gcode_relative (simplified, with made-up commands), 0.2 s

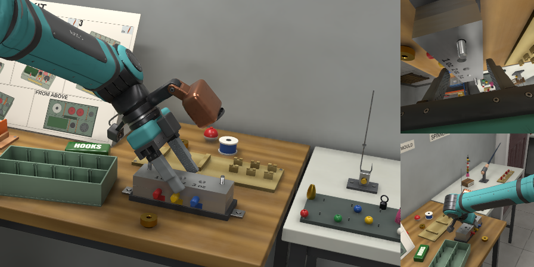R 624 38 56, 23 -58 -78, 93 37 0, 69. Camera -188 -631 581, 73 57 -39, 64 -77 6

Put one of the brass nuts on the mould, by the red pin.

G91 G1 X-0.5 Y0.3 Z10.8 A0.3 B-0.2 C0.5 S68.7
